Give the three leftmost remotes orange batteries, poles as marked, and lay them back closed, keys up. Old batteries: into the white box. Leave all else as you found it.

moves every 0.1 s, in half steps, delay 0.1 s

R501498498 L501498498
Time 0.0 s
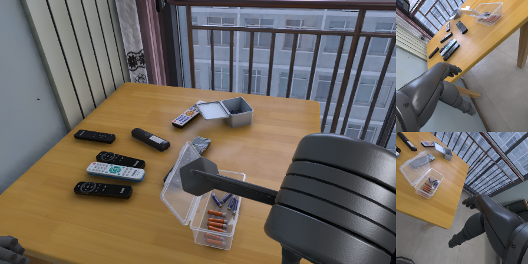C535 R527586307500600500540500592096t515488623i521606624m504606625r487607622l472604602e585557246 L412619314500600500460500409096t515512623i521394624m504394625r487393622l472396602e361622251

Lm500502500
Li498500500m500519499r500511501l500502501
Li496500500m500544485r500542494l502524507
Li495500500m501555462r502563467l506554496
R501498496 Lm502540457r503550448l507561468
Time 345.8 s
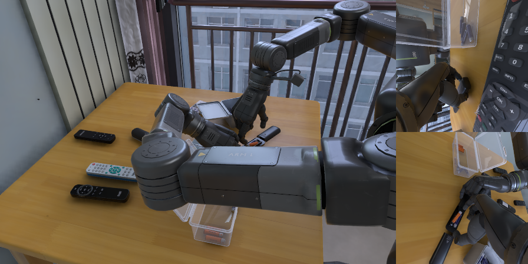C535 R535631430517597515427523436041t515508618i515586618m507543574r490540566l479539559e609568480 L518640417549576543434500575017t512474623i515430625m506455563r490457556l478459551e483586344

R504516499500502500500
R507506504
R511502507
R511502507
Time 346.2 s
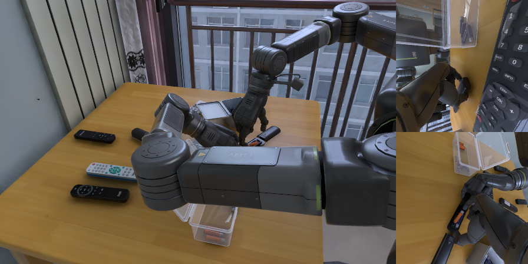C535 R536633431517597515426523437041t515508618i515586618m507543574r490540566l479539559e610569480 L518640417549576543434500575017t512474623i515430625m506455563r490457556l478459551e483586344

R511504507
R509506507
R507510506
R505512504i500497501
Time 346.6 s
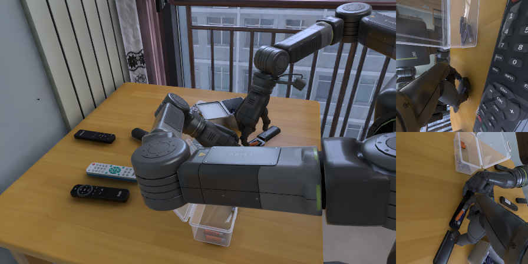C535 R537634432517597515426522437042t515508618i515587618m507543574r490540566l479539559e611570481 L518640417549576543434500575017t512474623i515430625m506455563r490457556l478459551e483586344

R505514504
R501512502
R499508498i501496501
R495506495
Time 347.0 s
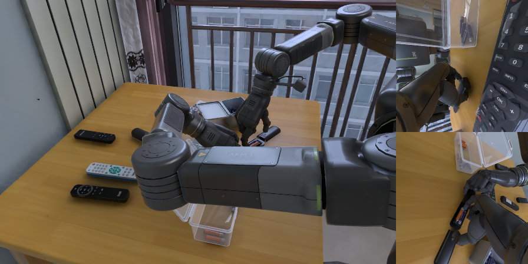C535 R537636432516598514426522436041t515508618i515586618m507543574r490540566l479539559e612571481 L518640417549576543434500575017t512475623i515430625m506455563r490457556l478459551e483586344

R492502492
R494496492
R495488495i500502500
R497480495500500500500i500504500
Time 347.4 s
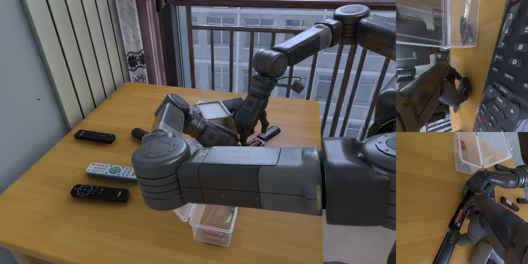C535 R536636431517597514426522437039t515508618i516581619m507543574r490540566l479539559e610571480 L518640417549576542434500575017t512474623i515430625m506455563r490457556l478459551e483586344

R497474497497500503500
R497474497493500509500
R494486500485500517500e531508508
R493500502479500523500
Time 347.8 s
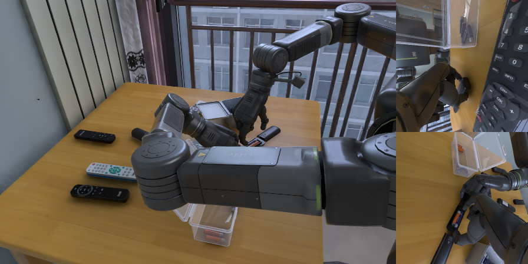C535 R535631430515598512425519436040t514508618i516585619m507543574r490540566l479539559e611570481 L518640417549576543434500575017t512474623i515430625m506455563r490457556l478459551e483586344

R491508502476500527500
R492510500476500529500
R492510500476500529500
R491508502478502527500
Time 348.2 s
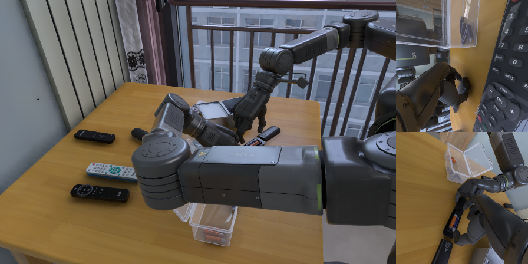C535 R532632430497600497424496435041t514508618i516585619m507543574r490540566l479539559e620577483 L518640417549576543434500575017t512474623i515430625m506455563r490457556l478459551e484585344

R494506500487502517500
hold
R499498498499500502500
R501498498
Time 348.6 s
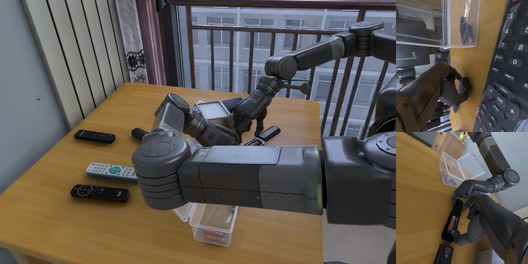C535 R531634430484598487425480437041t514508618i516585619m507543574r490540566l479539559e626583483 L518640417549576543434500575017t512474623i515430625m506455563r490457556l478459551e484585344

hold
hold
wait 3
R500500500500498500500
R500502500
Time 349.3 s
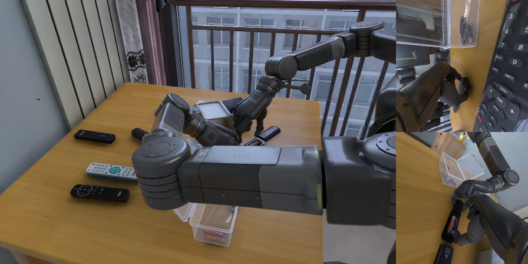C535 R531634430484598487425479437041t514508618i516585619m507543574r490540566l479539559e626583483 L518640417549576543434500575017t512474623i515430625m506455563r490457556l478459551e484585344

R500506500
R501508498
R502508499
R501508498
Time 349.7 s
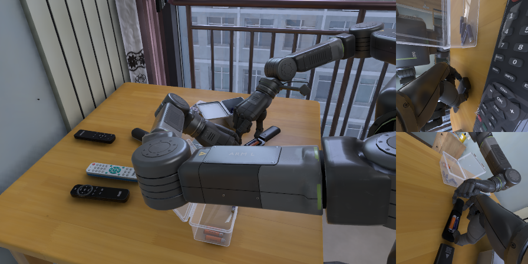C535 R531635430484598486426479436041t514508618i516585619m507543574r490540566l479539559e626584483 L518640417549576543434500575017t512474623i515430625m506455563r490457556l478459551e484585344

R499506498t501500500
R495504495
R496504493
R494504492
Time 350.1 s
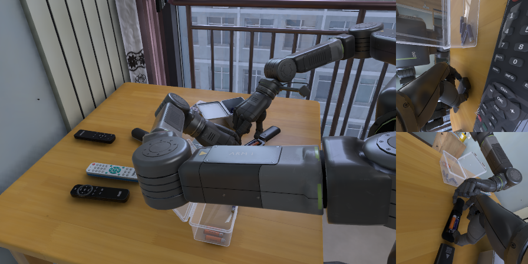C535 R530636430484598487426480436041t515508618i516585619m507543574r490540566l479539559e625584482 L518640417549576542434500575017t513475624i515430625m506455563r490457556l478459551e484585344

R494504492
R492504490t501501499
R492504490t501503499
R492504490
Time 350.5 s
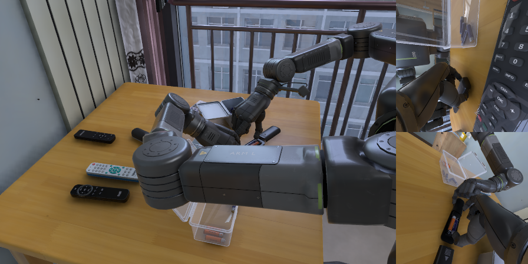C535 R530636429485598488426480436044t515505618i516585619m507543574r490540566l479539559e624584482 L518640417549576542434501575017t513475624i515430625m506455563r490457556l478459551e484585344

R491502487t500505499
R491502487t500506499
R491502487
R491502487t500508499
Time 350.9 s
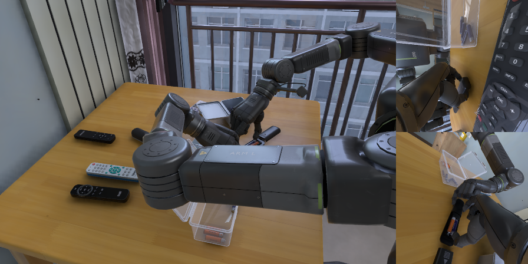C535 R529636429485598488425481436045t515504617i516585619m507543574r490540566l479539559e623584482 L518640417549576542434501575017t513475624i515430625m506455563r490457556l478459551e484585344

R491502487t500509499
Rt500510498
Rt500511498
Rt500512498
Rt500513497
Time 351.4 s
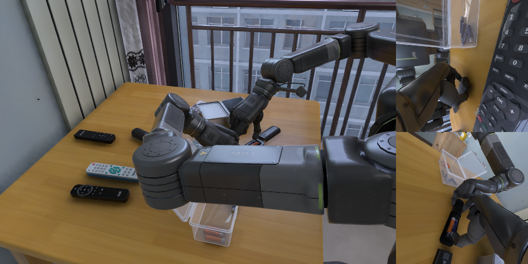C535 R528635429485598488425481436045t515504618i516585619m507543574r490540566l479539559e622584482 L518640417549576542434500575017t513474624i515430625m506455563r490457556l478459551e484585344

Lt505462483
Rt500513496
Rt500513496
Rt499513496
Rt499513496
Rt499514496
hold
Rt500514496
Rt500514495
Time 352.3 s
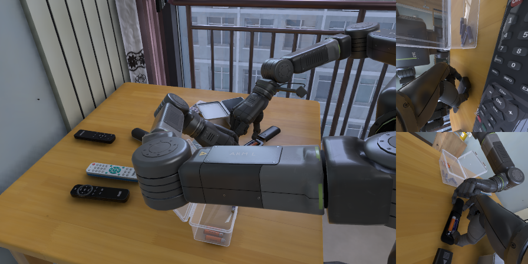C535 R528636429485598488425481436042t515507617i516585619m507543574r490540566l479539559e622584482 L518640417549576542434500575017t514474623i515430625m506455563r490457556l478459551e483585343

R494498486
R494496486
R494494486e494496500 Lt504463484
R494494486t501513496
R496496493t501502500
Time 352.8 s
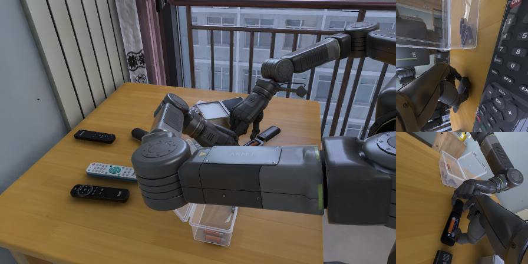C535 R528635427485598487426480436032t515517614i516585619m507543574r490540566l479539559e622583482 L518640417549576543434500575017t513474623i515430625m506455563r490457556l478459551e483585343

R500494500t500491504
R502494501t500489504i499502500
R502494499
R502494499
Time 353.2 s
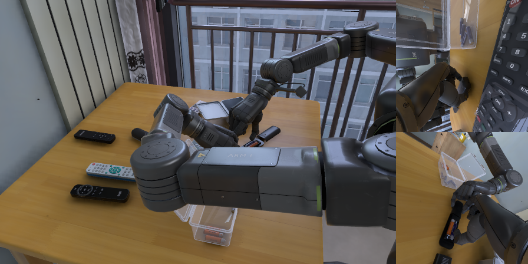C535 R527634427484598487426479436039t515510617i515585619m507543574r490540566l479539559e622583482 L518640417549576543434500575017t512474623i515430625m506455563r490457556l478458551e483586343

R502494501t500499500
R502494501
R504494501
R505496504i501500500
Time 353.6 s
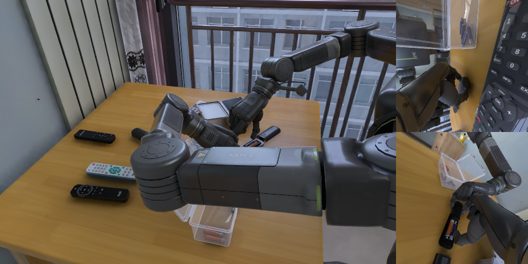C535 R528633427484598487426479436041t515508618i514586619m507543574r490540566l479539559e622582482 L518640417549576542434501575017t512474623i515430625m506455563r490457556l478458551e483586343

R507496506
R507498504
R507498504
R509498507
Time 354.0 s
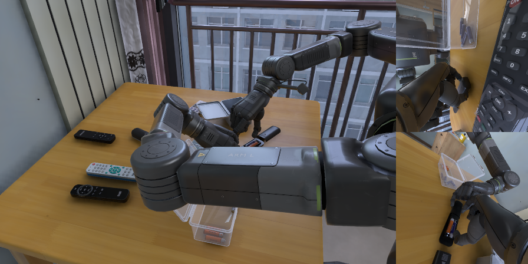C535 R529633428484598487426479436041t515508617i515586619m507543574r490540566l479539559e623582483 L518640417549576542434501575017t512474623i515430625m506455563r490457556l478458551e483586343

R509498507
R509498507
R509498507
R511500507
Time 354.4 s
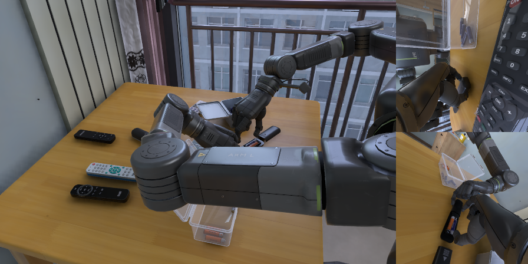C535 R530633430484598487426479436041t515508617i515586619m507543574r490540566l479539559e625582483 L518640417549576542434501575017t512474623i515430625m506455563r490457556l478458551e483586343

R512500508
R514500510
R510494509
R505486504
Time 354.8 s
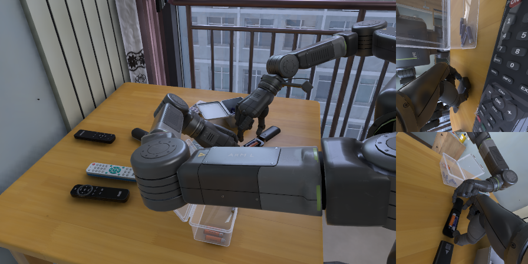C535 R532633431484598487426479436041t515508617i515586619m507543574r490540566l479539559e628583483 L518640417549576542434501575017t512474623i515430625m506455563r490457556l478458551e483586343

R502484501
hold
R501496498
hold
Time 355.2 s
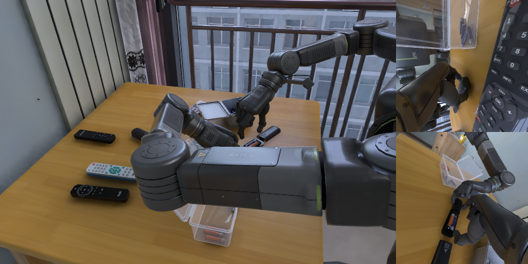C535 R533631432484598487426479436041t515508617i515586619m507543574r490540566l479539559e629582483 L518640417549576542434501575017t512474623i515430625m506455563r490457556l478458551e483586343

hold
R502498501
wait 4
R497504495
R492510492
R489514489
R490512491
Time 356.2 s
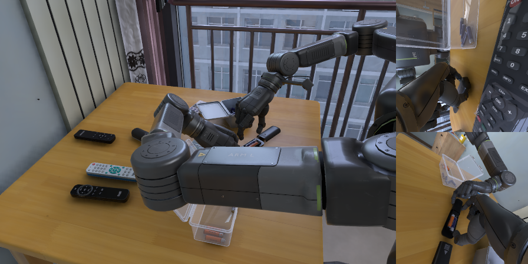C535 R532632431484598487426479436041t515508617i515586619m507543574r490540566l479539559e628582483 L518640417549576542434501575017t512474623i515430625m506455563r490457556l478458551e483586343

R493508494
R499504498
R501506498
R502508499
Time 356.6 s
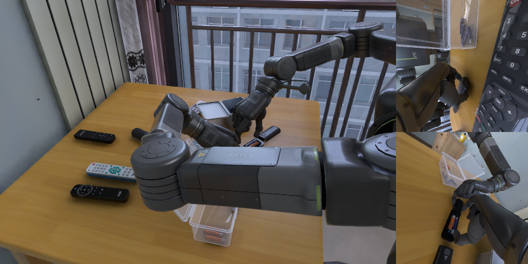C535 R530634430484598487426479436041t515508617i515586619m507543574r490540566l479539559e625584483 L518640417549576542434501575017t512474623i515430625m506455563r490457556l478458551e483586343

R502508501
R500508500
R499506498
R497504495
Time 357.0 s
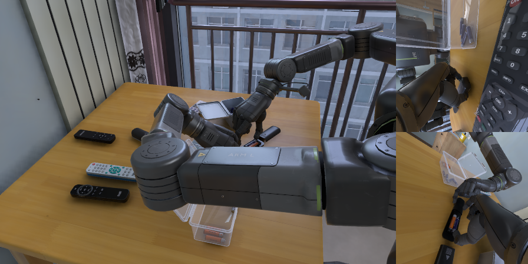C535 R530636430484598487426479436041t515509617i515586619m507543574r490540566l479539559e625584483 L518640417549576542434501575017t512474623i515430625m506455563r490457556l478458551e483586343

R495502495t500499500
R493502494
R494502492
R494502492t500502500
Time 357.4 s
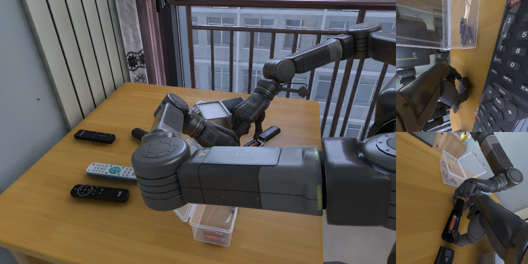C535 R529636429485598487426480436043t515506617i515586619m507543574r490540566l479539559e624584482 L518640417549576542434501575017t512474623i515430625m506455563r490457556l478458551e483586344

R494502492e492496500
R492502492t500504499
R492502490t499505499
R492502490t499506499
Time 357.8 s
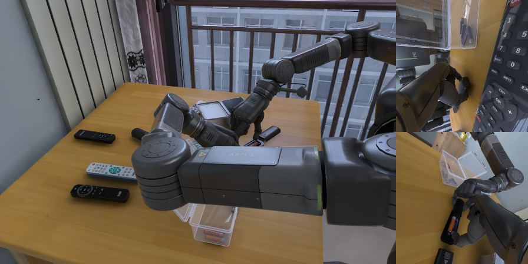C535 R529636428485598487425480436045t516504618i515586619m507543574r490540566l479539559e623583482 L518640417549576542434501575017t513474623i515430625m506455563r490457556l478458551e483586344

R491502489t499507499
R489502489t499508499
R489502487t499510498
R489502487
